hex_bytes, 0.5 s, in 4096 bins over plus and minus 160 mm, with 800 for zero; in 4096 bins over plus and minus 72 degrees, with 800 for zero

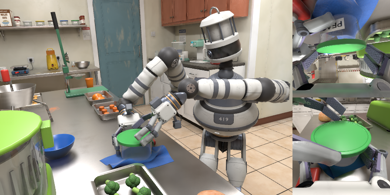R -57 354 662, 21 35 -91, -97 -1 -23, 104. L -51 303 651, -79 58 -21, 19 -9 -98, 120. Camera 386, -1 27 96, 100 5 0

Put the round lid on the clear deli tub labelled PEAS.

8008008008008008002AA8078117748028147FF000
